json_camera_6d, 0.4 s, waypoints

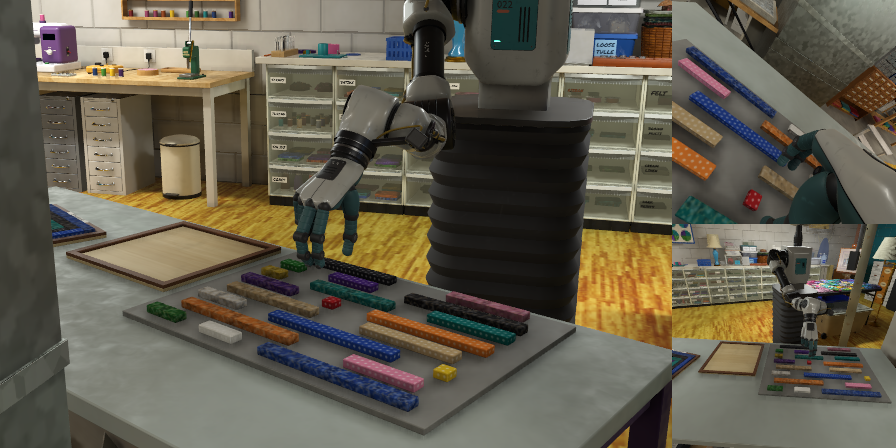R -7 42 1257, -2 97 26, -64 19 -75, 59, tips 15 9 124, 24 81 125, 6 85 125, -10 40 66, -21 39 60. Base. Camera 1316, 0 -96 -27
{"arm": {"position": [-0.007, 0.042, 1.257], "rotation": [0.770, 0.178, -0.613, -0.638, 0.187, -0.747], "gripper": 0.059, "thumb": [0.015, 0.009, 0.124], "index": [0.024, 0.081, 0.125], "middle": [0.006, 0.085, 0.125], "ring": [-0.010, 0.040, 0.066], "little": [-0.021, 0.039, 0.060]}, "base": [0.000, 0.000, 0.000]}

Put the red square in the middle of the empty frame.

{"arm": {"position": [-0.007, 0.052, 1.260], "rotation": [0.769, 0.178, -0.613, -0.638, 0.187, -0.747], "gripper": 0.031, "thumb": [0.015, 0.025, 0.124], "index": [0.024, 0.070, 0.125], "middle": [0.006, 0.070, 0.125], "ring": [-0.010, 0.040, 0.066], "little": [-0.021, 0.039, 0.060]}, "base": [0.000, 0.000, 0.000]}
